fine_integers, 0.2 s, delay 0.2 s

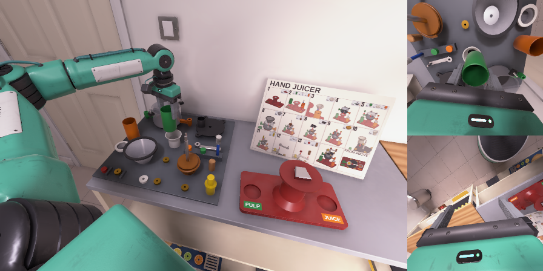R 361 -388 381, 0 0 -100, 0 100 0, 110. L 528 518 172, 1 1 -100, -1 100 1, 55. Base. Head 36 40. Camera 122 51 566, 62 45 -64, 59 -81 0
36052,-38812,38103,17,-31389,-13,11000,52788,51815,17202,-203,31343,213,5514,0,0,0,6304,6978

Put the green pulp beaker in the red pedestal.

36073,-38830,38087,19,-31390,-27,11000,52182,40797,18462,1097,31343,162,4600,1,-4,2,6287,6985
